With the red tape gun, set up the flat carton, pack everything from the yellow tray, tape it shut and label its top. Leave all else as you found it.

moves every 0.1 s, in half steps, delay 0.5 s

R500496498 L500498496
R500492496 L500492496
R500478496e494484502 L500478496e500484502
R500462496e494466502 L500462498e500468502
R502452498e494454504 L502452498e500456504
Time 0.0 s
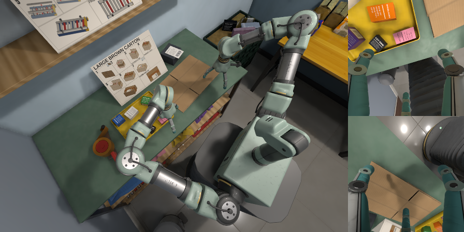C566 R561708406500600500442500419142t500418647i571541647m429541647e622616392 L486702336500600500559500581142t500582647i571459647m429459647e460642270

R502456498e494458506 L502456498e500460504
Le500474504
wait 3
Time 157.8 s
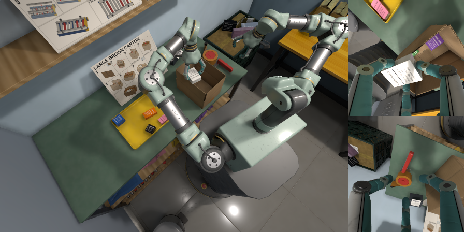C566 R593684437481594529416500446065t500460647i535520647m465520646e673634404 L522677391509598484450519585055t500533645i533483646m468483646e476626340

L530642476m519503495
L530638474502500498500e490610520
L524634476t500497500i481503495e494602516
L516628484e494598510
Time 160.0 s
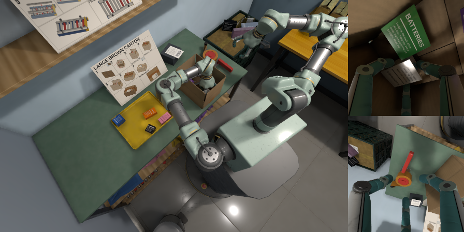C566 R593684437481594529416500446065t500460647i535520647m465520646e673634404 L547733393513598486433519572058t500534645i534482647m467482646e485666357

Lt500503500m500499500
hold
Lt500501500
hold
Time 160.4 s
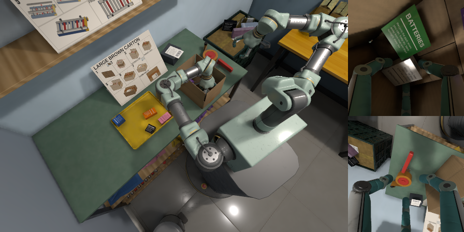C566 R593684436481594529416500446065t500460647i535520647m465520646e673634404 L547733393513598486433519572067t500540646i537479646m463479646e485666357

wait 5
L498464496t500499500i498501499m501501500
L498426496t500495499i493504498m506504499
L498376496t500497500i497501500m503502500
L500344496t500497500i496502500m504502500
L500324496t500492499i490505498m510505498
L498318496t500498500i497502500m503501500
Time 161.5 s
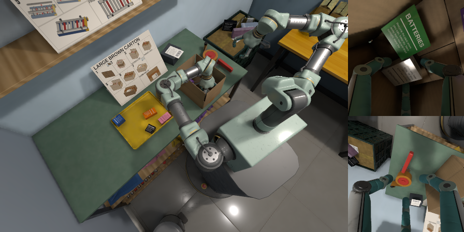C566 R593684437481594529416500446065t500460647i535520647m465520646e672634404 L547733393513598486433519572072t500544646i538478647m462478646e485666357

L486326492500496500500t500501501i502499501m498499501
L466346482500490500500
L428388466502476502500
L390430448502460504500i502499500e410468426
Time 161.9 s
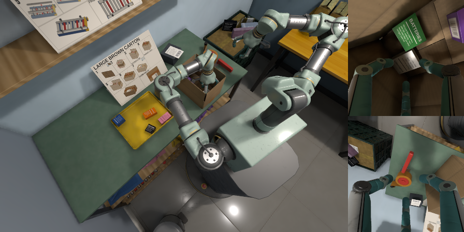C566 R593684437481594529416500446065t500460647i535520647m465520646e672634404 L547719393513598486433519572064t500540646i534480646m466480646e485657356

L356466433504446506500
L338484425504440506500
L330494423504438508500
L328498423502436508500
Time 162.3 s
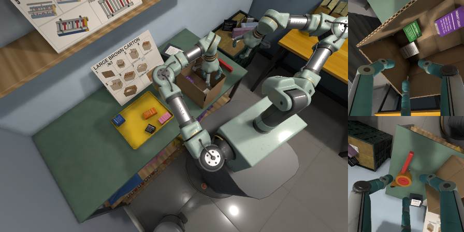C566 R593684437481594529416499446065t500460647i535520647m465520646e673634404 L545693393513598487432518571060t500539647i532481647m467481646e485639353

L330504423502436510500
L334516425502436510500
L342540433500438510500
L348568439500438508500
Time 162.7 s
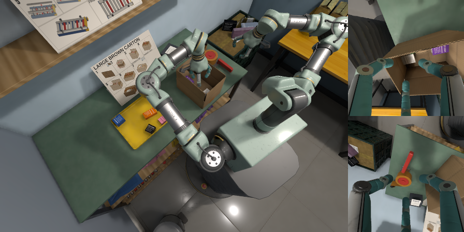C566 R593684436481594529416500446065t500460647i535520647m465520646e672633404 L526684385513599492417515553063t500539647i534480647m466480647e469635339

L354592447498438508500
L358606451498436510500
L362614453498436510500
L364616453498436510500
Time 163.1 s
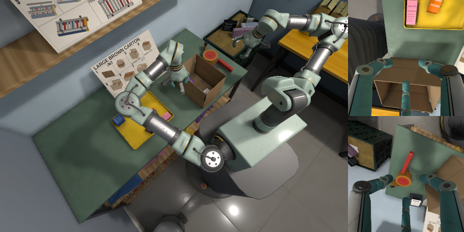C566 R593684436481594529416499446065t500460647i535520647m465520646e673634404 L500685374511599498403511523063t500540647i534480647m466480647e453636319

L364618453498436510500
L368612457498440510500
L402584468498456508500
L442548480
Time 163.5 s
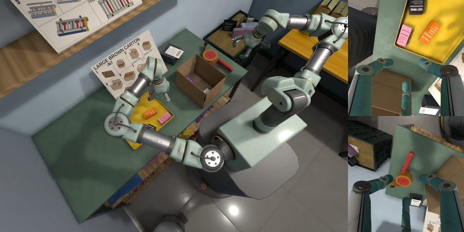C566 R593684436481594529416500446065t500460647i535520647m465520646e673634404 L477697366507600500401507490063t500540647i534480647m466480647e443645302

hold
hold
hold
L502498498500500500500
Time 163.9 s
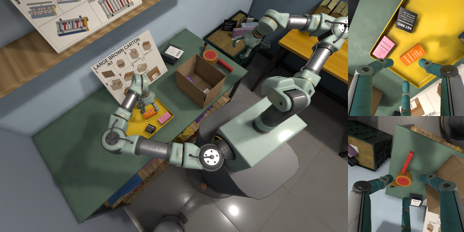C566 R593684436481594529416500446065t500460647i535520647m465520646e673634404 L456715359502600500410502457063t500540647i534480647m466480647e439655290

hold
hold
hold
L504498500
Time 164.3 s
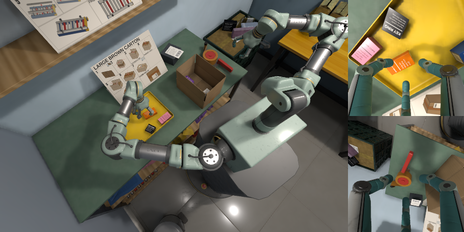C566 R592684436481594529416500446065t500460647i535520647m465520646e673634404 L448721357500600500415500448063t500540647i534480647m466480647e438659287

hold
hold
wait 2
L504526502
L506552504500502500500
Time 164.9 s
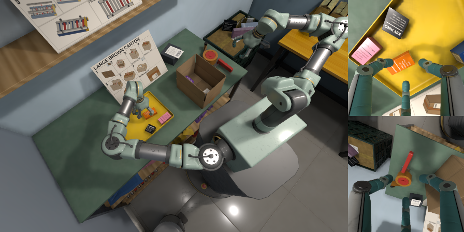C566 R592684436481594529416500446065t500460647i535520647m465520646e673634404 L449722357500600500415500447063t500540647i534480647m466480647e438659287

L506566504
L504562504
L502552502
L502544500
L502530498
